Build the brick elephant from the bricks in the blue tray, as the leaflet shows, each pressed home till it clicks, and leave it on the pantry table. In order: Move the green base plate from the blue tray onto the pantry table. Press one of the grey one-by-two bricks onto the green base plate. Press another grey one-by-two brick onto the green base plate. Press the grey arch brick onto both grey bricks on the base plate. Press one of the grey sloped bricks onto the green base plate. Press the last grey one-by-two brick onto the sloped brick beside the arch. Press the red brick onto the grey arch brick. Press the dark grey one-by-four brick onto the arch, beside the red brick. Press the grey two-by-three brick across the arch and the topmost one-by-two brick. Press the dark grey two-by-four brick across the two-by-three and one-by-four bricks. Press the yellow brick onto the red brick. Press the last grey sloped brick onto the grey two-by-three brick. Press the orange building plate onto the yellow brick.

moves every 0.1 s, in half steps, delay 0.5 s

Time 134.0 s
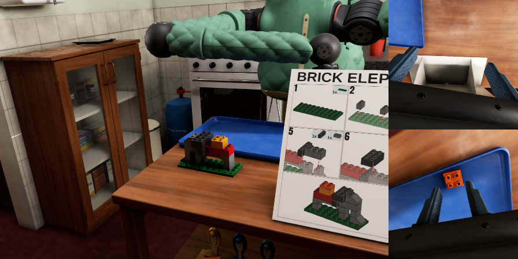C520 R588590493500600500581500441039e472523543 L621523441500600500580500440110e739493478

R498512504
R498528504
R500540504
R501532503
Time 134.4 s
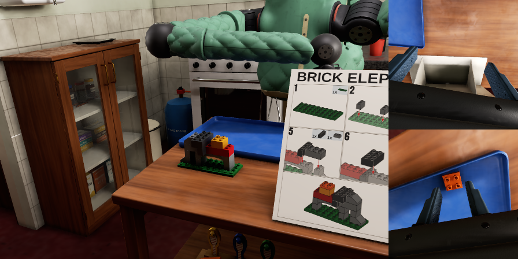C520 R588590494500600500581500441039e472524542 L621523441500600500580500440110e739493478

R499514502
R499504502
hold
hold
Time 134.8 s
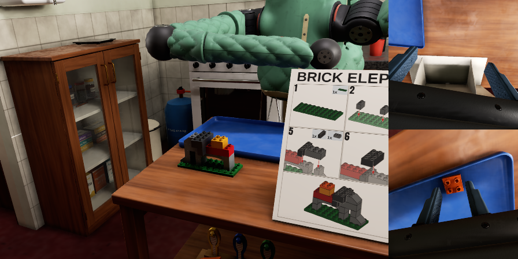C520 R588593494500600500581500441039e472526542 L621523441500600500580500440110e739493478

R501496503500500500480
hold
hold
hold
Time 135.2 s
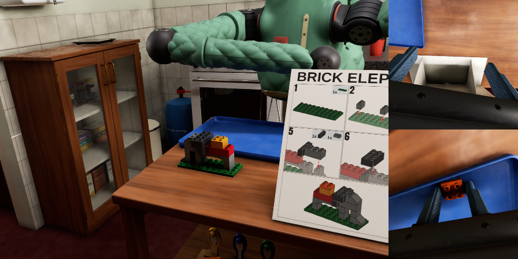C520 R588598494500600500581500441039e472528542 L621523441500600500580500440110e739493478

hold
hold
hold
hold
R500496504
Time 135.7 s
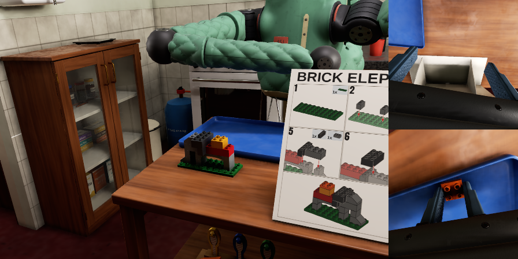C520 R588598494500600500581500441031e473528542 L621523441500600500580500440110e739493478

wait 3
R499470502
R496444500
R475438488498498499500
R450452475
R425462463500496500500
R409468455
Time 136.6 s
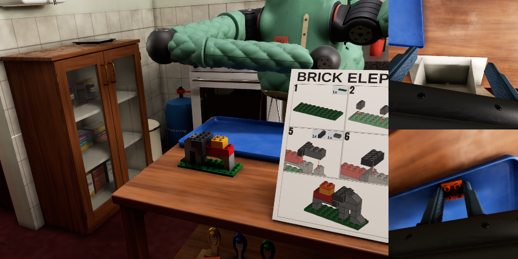C520 R588598494500600500581500441031e472528542 L621523441500600500580500440110e739493478

R406470451500496500500
R404472450500496500500
R404472450499496502500
R406474451499496502500e476486526
